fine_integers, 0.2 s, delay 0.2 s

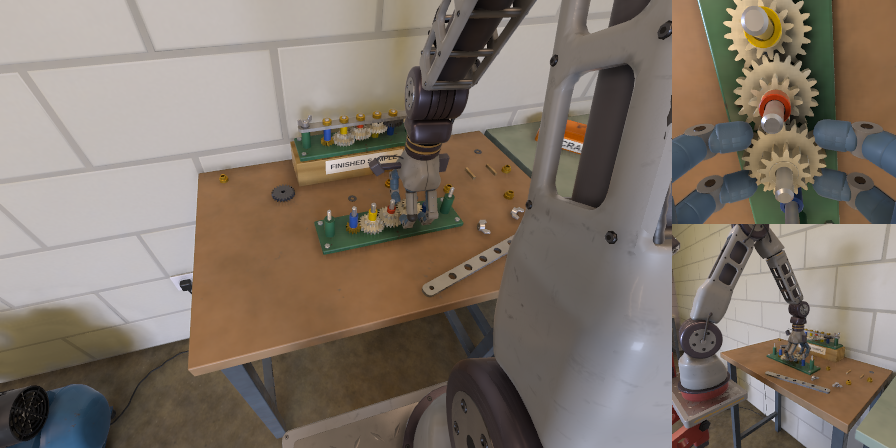R 706 -96 32, -1 -1 -100, 99 -12 0, 37, tips 18 -26 130, 18 26 130, -18 27 130, -18 -26 130. Base. Head -15 48. Camera 301 169 497, 65 -18 -74, -26 -97 0
70605,-9607,3221,23451,20889,-128,3671,1836,-2645,13016,1842,2626,12973,-1842,2675,12968,-1842,-2621,12973,0,0,0,-2647,8290

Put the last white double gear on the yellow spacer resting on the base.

70602,-9613,2999,23441,20894,-87,3781,1836,-2748,13017,1842,2710,13031,-1842,2750,13031,-1842,-2727,12977,2,10,0,-2650,8290
